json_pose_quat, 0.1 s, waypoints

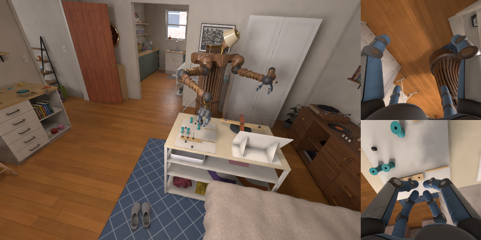R 668 -555 999, 0 0 -100, 100 -5 0, 24, tips 0 -22 179, 22 0 179, 0 22 179, -22 0 179. L 251 663 1080, 0 0 -100, 95 -31 0, 195, tips 0 110 179, 110 0 179, 0 -110 179, -110 0 179. Base. Camera 1699 -1247 1790, -78 34 -53, 37 93 6
{"right": {"position": [0.668, -0.555, 0.999], "rotation": [0.002, -0.726, -0.687, -0.001], "gripper": 0.024, "thumb": [0.000, -0.022, 0.179], "index": [0.022, 0.000, 0.179], "middle": [0.000, 0.022, 0.179], "ring": [-0.022, 0.000, 0.179]}, "left": {"position": [0.251, 0.663, 1.080], "rotation": [0.000, -0.809, -0.588, -0.001], "gripper": 0.195, "thumb": [0.000, 0.110, 0.179], "index": [0.110, 0.000, 0.179], "middle": [0.000, -0.110, 0.179], "ring": [-0.110, 0.000, 0.179]}, "base": [0.000, 0.000, 0.000]}

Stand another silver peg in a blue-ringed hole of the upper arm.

{"right": {"position": [0.660, -0.617, 0.986], "rotation": [0.001, -0.729, -0.684, 0.001], "gripper": 0.025}, "base": [0.000, 0.000, 0.001]}
